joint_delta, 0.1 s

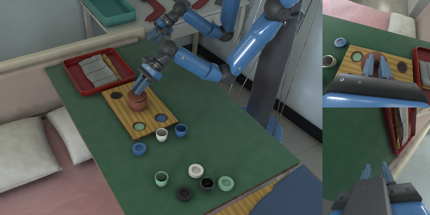R joints 4 -6 134 3 -86 -93, 502 -236 87, 67 0 -75, 75 0 67, 33. L joints -5 23 105 -18 -83 -160, 681 232 141, 69 25 -68, 34 -94 0, 18. Torso joints 547. Base. Camera 884 1376 1097, -20 -71 -67, -97 25 2

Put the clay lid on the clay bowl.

L481490512501499499494 B500500500
